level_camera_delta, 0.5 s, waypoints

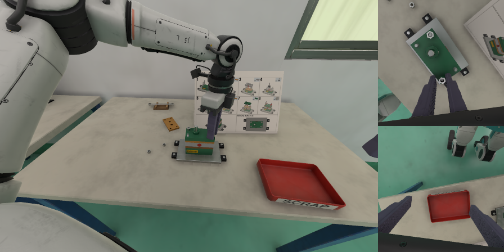R 370 156 112, -1 100 0, -92 -1 40, 128. L 84 304 342, 0 100 0, 53 0 85, 21. Base. Head 24 38. Camera 429, 0 62 79, 100 0 0

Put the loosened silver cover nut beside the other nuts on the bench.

R499500501500500499500 L500500500500629500500 B500500500 E500500
